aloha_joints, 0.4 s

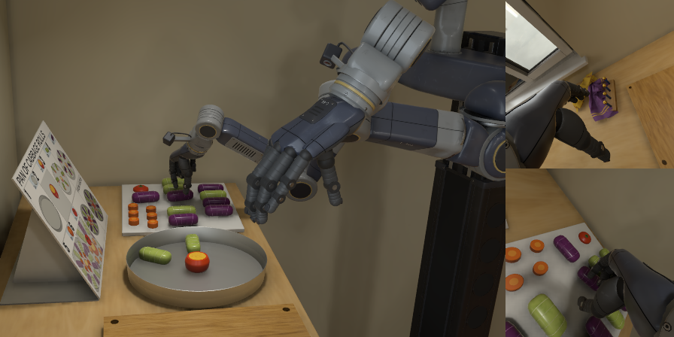R joints 62 35 -42 95 -8 -101 55, 431 -506 70, 0 1 -100, 20 -98 -1, 23, tips 15 21 124, 15 73 125, 7 44 74, -10 40 66, -21 39 59. L joints -7 105 62 66 -60 -101 -51, 580 379 387, 0 0 -100, -100 0 0, 96, tips 15 12 123, 21 -106 124, 4 -106 125, -13 -107 122, -28 -104 102. Torso joints 550. Base. Camera 945 1009 675, -41 -85 -32, -91 42 5
[-0.125, 1.831, 1.076, 1.155, -1.046, -1.763, -0.892, 1.00, 0.015, 0.012, 0.123, 0.021, -0.106, 0.124, 0.004, -0.106, 0.125, -0.013, -0.107, 0.122, -0.028, -0.104, 0.102, 1.082, 0.603, -0.735, 1.662, -0.137, -1.760, 0.957, 0.24, 0.015, 0.021, 0.124, 0.015, 0.073, 0.125, 0.007, 0.044, 0.074, -0.010, 0.040, 0.066, -0.021, 0.039, 0.059, 0.550, 0.000, 0.000, 0.000]

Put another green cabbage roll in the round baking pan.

[-0.125, 1.829, 1.076, 1.157, -1.046, -1.762, -0.894, 1.00, 0.015, 0.012, 0.123, 0.021, -0.106, 0.124, 0.004, -0.106, 0.125, -0.013, -0.107, 0.122, -0.028, -0.104, 0.102, 1.063, 0.735, -0.632, 1.375, -0.198, -1.758, 1.163, 0.23, 0.015, 0.021, 0.124, 0.015, 0.073, 0.125, 0.007, 0.044, 0.074, -0.010, 0.040, 0.066, -0.021, 0.039, 0.060, 0.552, 0.000, 0.000, 0.000]
